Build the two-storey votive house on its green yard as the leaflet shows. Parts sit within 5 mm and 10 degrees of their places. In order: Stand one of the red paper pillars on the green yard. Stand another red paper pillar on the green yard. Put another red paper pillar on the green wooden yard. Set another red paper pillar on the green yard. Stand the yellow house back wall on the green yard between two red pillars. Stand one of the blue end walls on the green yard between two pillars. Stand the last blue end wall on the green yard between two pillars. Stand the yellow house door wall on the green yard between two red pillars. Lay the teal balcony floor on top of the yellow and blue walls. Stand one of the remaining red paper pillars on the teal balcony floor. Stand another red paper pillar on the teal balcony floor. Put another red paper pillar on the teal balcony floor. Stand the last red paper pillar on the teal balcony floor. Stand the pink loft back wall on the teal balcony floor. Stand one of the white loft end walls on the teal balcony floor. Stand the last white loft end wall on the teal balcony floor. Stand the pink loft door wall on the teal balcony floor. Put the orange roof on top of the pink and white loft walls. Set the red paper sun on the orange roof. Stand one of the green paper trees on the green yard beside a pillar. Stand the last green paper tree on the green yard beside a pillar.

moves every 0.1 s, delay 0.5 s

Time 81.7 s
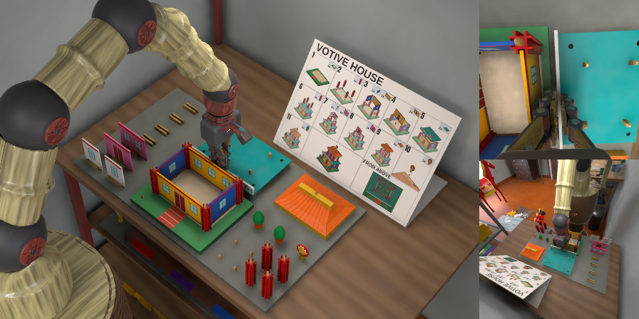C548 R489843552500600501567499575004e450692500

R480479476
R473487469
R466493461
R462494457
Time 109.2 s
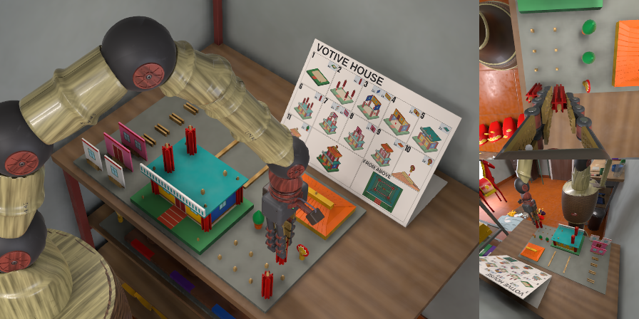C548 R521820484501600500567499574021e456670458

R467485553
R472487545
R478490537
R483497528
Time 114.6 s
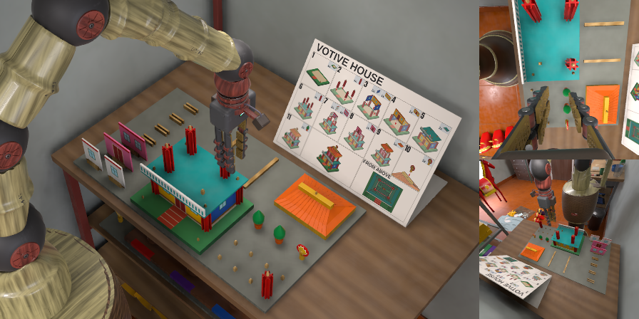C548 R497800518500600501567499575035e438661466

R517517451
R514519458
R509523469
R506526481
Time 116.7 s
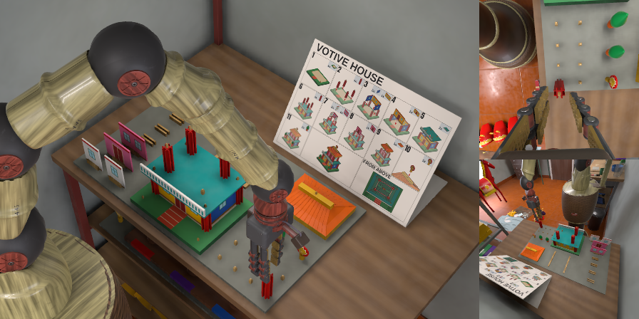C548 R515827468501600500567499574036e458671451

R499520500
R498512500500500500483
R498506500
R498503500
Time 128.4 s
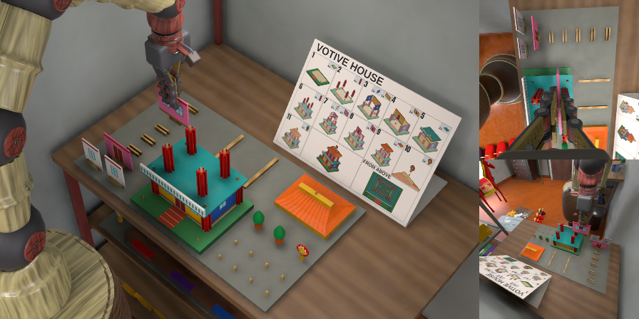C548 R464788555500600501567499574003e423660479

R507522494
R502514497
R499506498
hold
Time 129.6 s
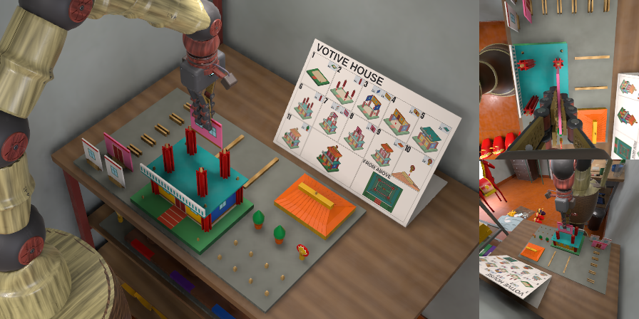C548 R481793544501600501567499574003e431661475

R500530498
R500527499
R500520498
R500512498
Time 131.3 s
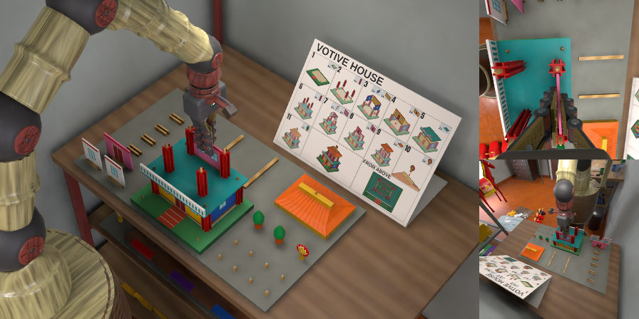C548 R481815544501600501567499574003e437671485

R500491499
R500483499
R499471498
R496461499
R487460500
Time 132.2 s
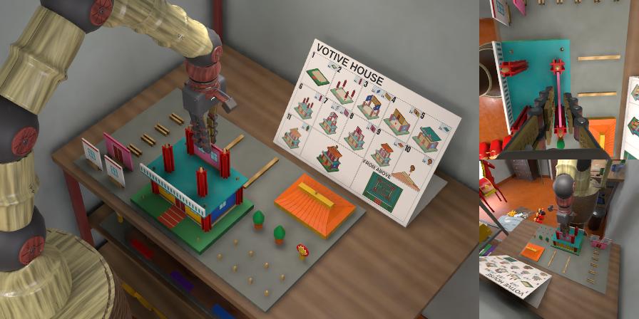C548 R481809544501600501567499574016e435667482

R447513505
R442517505
R440518505
R442522504
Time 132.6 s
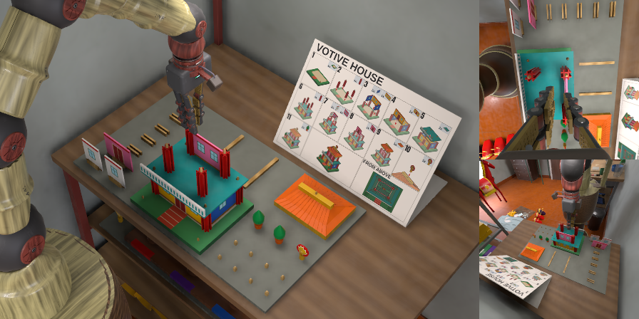C548 R469795545501600501567499574016e425660475

R448527504
R459537503
R471544502
R484543500
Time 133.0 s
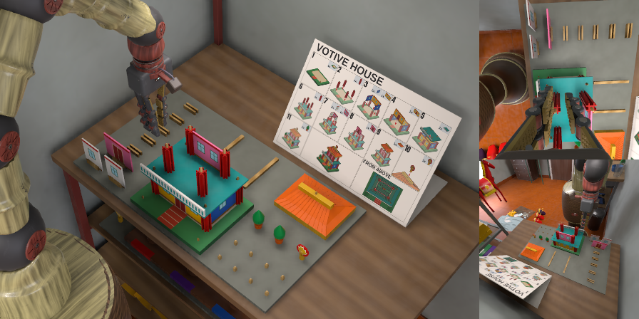C548 R449801548501600501567499574020e418660477

R494535499
R499524498
R500514497
R501505498
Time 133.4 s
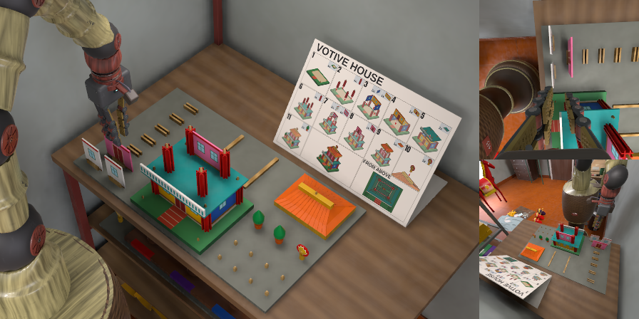C548 R427813551501600500567499574020e411664484

hold
hold
hold
R500503500
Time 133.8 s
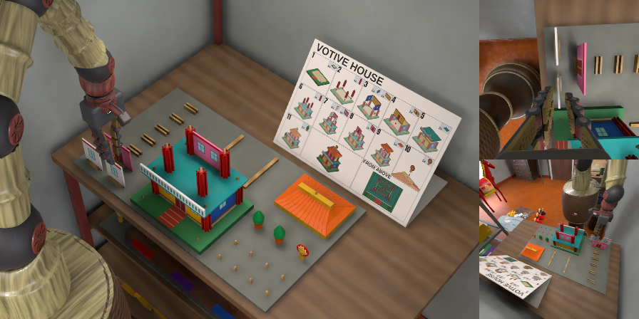C548 R422830551500600500567500574020e411673494

R499508500
R499514499
R499516499
R500514498
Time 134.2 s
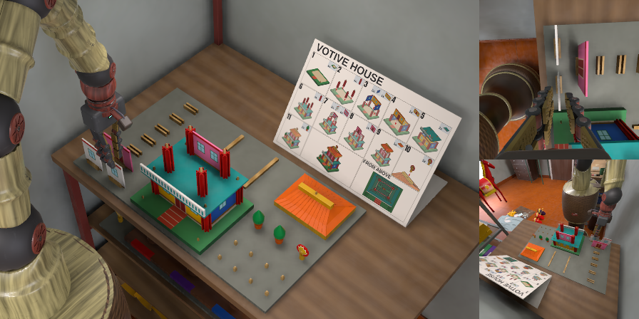C548 R422831551500600501567499574020e412673495

R500508499500500500480
R500504499
R500502498
hold
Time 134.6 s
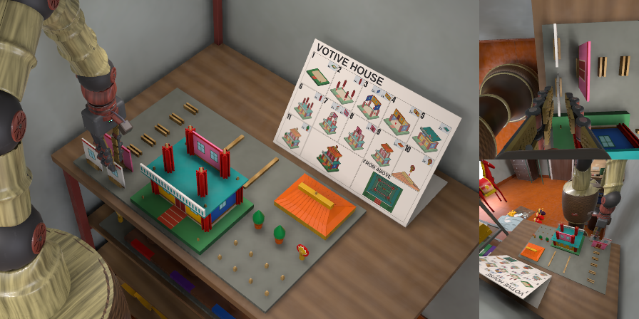C548 R422836551500600501567499574020e412676497

hold
hold
hold
hold
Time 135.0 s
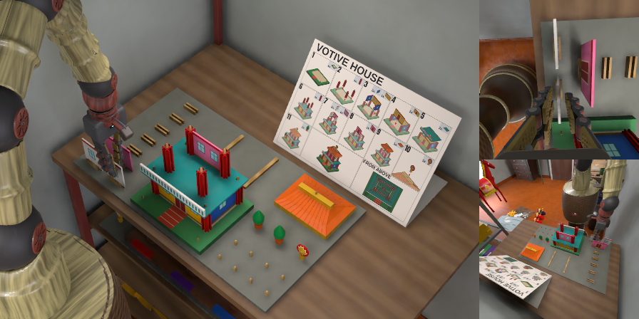C548 R422840551500600500567500574020e412679500

R500499499
hold
hold
R500492499
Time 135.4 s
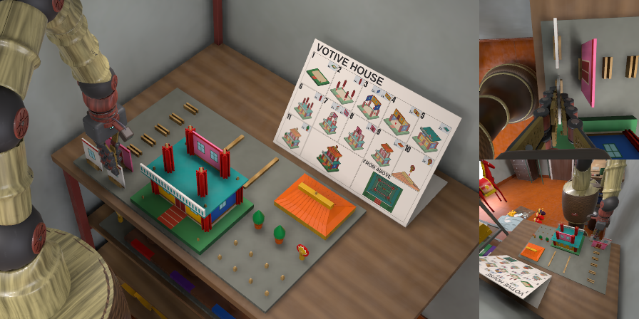C548 R422840551500600500567500574003e412679501

R500483499
R500467499
R500455498
R500444498
R502440498500501500500
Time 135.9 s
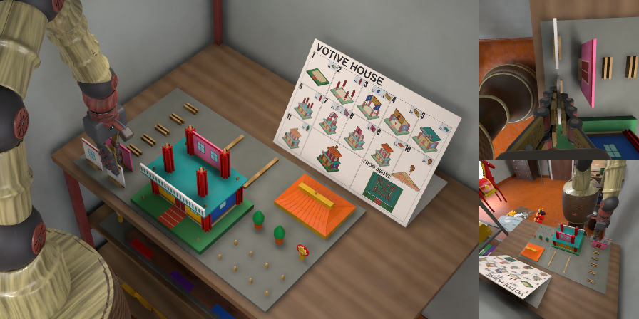C548 R422840551500600500567500574003e412679501

R507441497500505500500
R513447494499509500500
R521458492499514501500
R527469490499520501500
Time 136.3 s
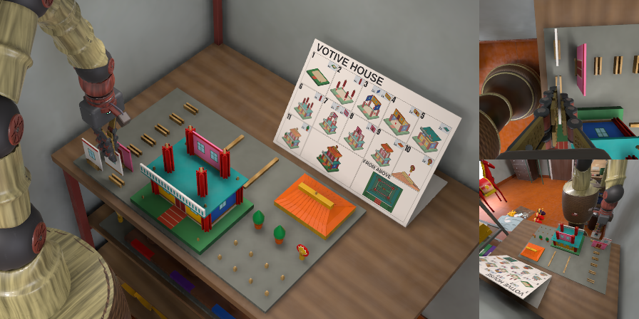C548 R422822551500600501567499574003e410668489

R533478487499524500500
R536483485499526499500
R538485484500527499500
R538485484500527499500
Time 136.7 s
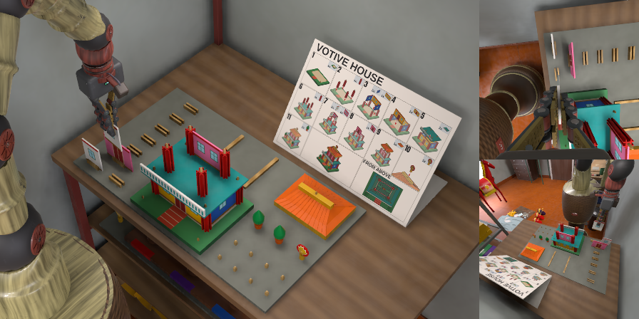C548 R426801550500600502574499568003e409660477

R538485484499527500500
R538486485499528500500
R539486485500528499500
R539486485500527499500
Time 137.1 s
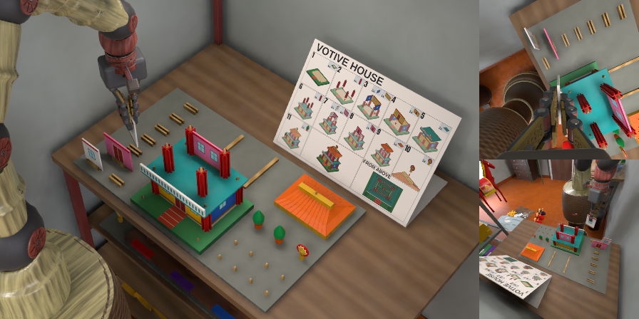C548 R440793544500600501593500537003e412656470

R538485485500527499500
R537486485499527499500
R533488486499524499500
R530491488500521500500
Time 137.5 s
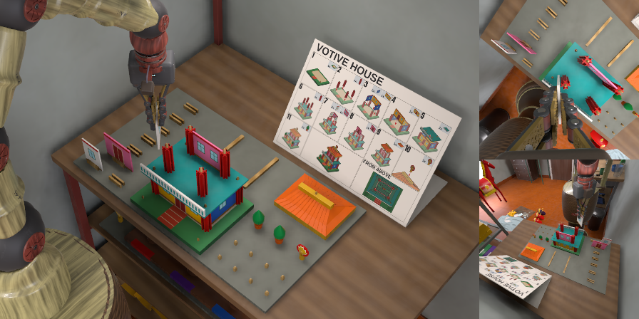C548 R458787537499600501600501492003e417654464

R526500490500519500500
R522511490500516499500
R516521493500511499500
R509526496500507499500
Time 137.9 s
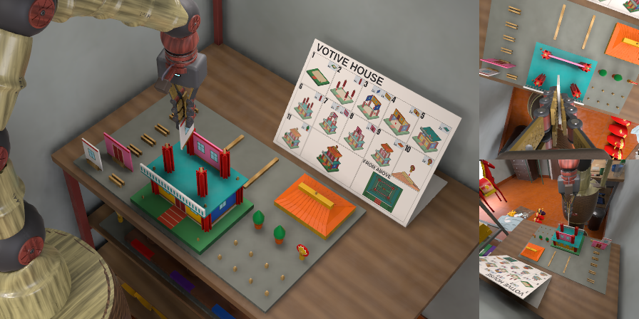C548 R472782532500600501591500458003e420653462

R503522497
R500513498
R499504498
hold
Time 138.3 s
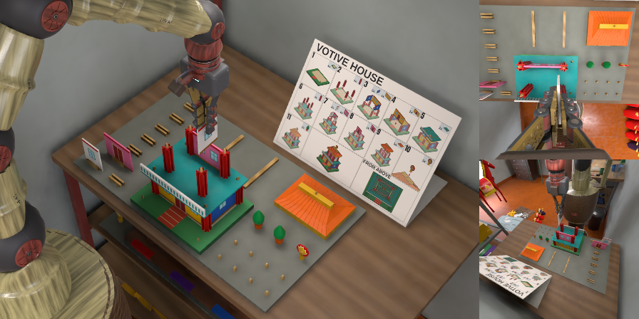C548 R483784528500600501577501436003e425655463

hold
hold
R500503500
R500507500
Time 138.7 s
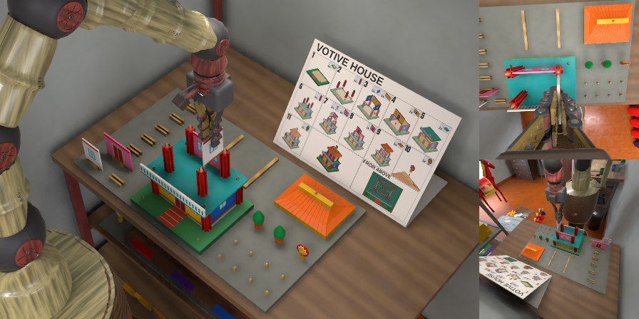C548 R485792528501600501574500433003e429658466

R500512500
R501515499500500500500
R500523498
R500529498
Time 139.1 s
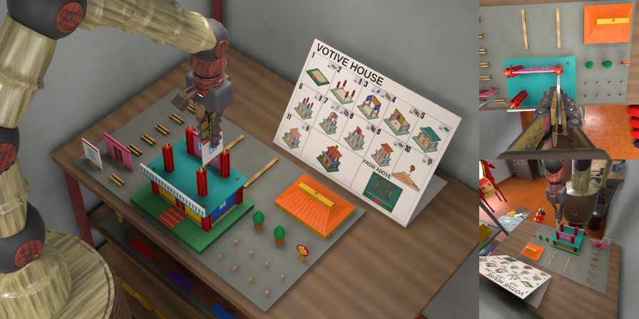C548 R485793528501600501574500433003e429658466

R499531499500500500500
R500528499
R500521499
R500513498
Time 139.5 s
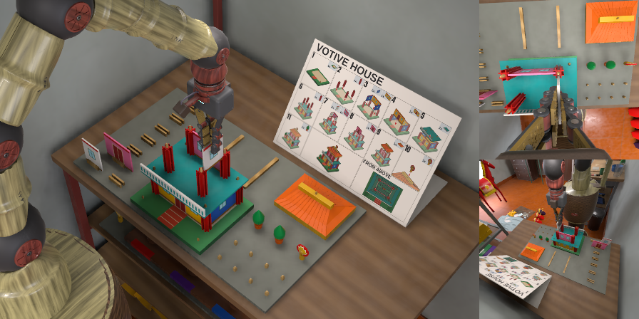C548 R485799528501600500574500433003e432660469

hold
R499500498
hold
hold
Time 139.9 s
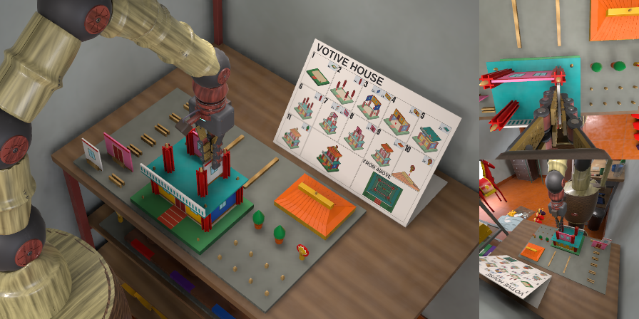C548 R485812528500600500574500433003e437665475

R500499499500500500510
hold
hold
R500499499
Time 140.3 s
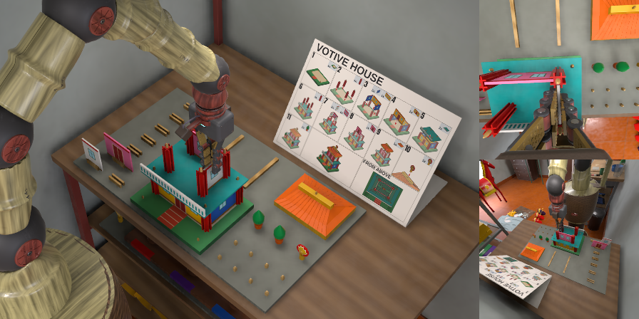C548 R485815528501600500574500433003e438667476

hold
hold
R500497499
R500491499
R500483499
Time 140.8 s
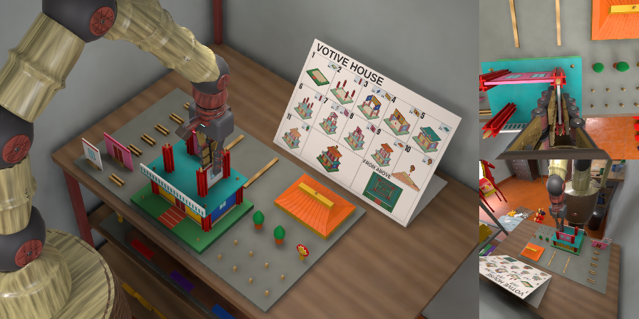C548 R485815528501600500574500433012e438667476

R499471499
R497461500500499500500
R491459503500495500500
R484464506500491500504
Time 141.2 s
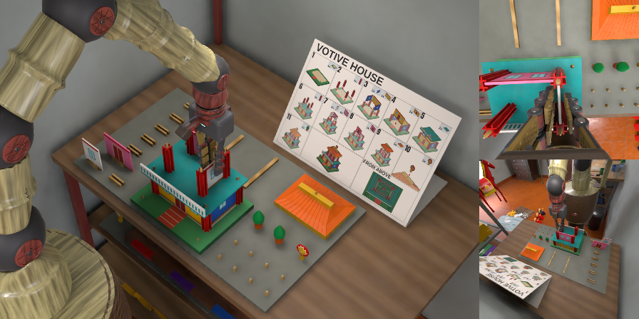C548 R485814528501600500574500433016e438667476

R477478510500487501500
R472491513500484501500
R467503515500481500500
R464508516500479500500
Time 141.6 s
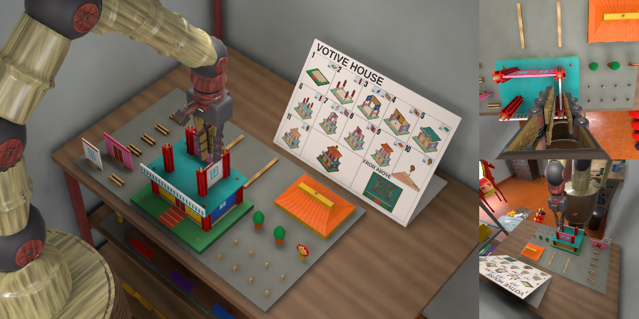C548 R484802528501600500575500434016e434662471

R460511516500477501500
R459512518500476501500
R458512518500476501500
R458512518500476501500
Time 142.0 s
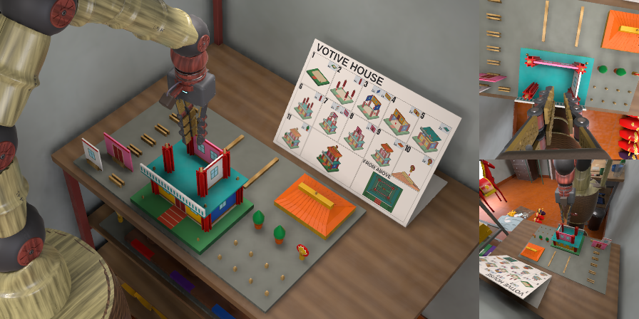C548 R472795535501600501589499455020e425658469

R459512518501476501500
R459512519501476501500
R459512519501476501500
R458512518501476501500
